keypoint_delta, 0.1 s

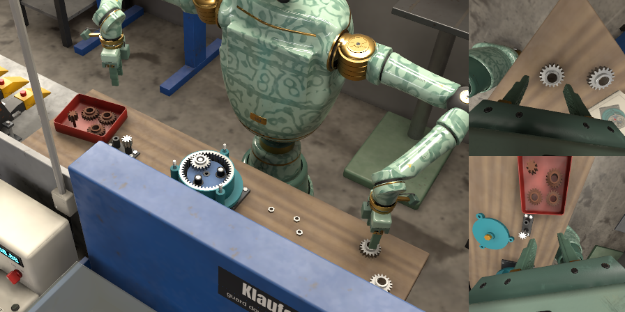R -326 1181 1509, 0 100 -1, 9 1 100, 42. L 415 1342 1048, -1 100 1, -8 1 -100, 69. Base. Camera 1404, 2 71 71, 100 -3 0

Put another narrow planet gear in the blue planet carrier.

R500500500 L501501498501500499498500499 B500500500
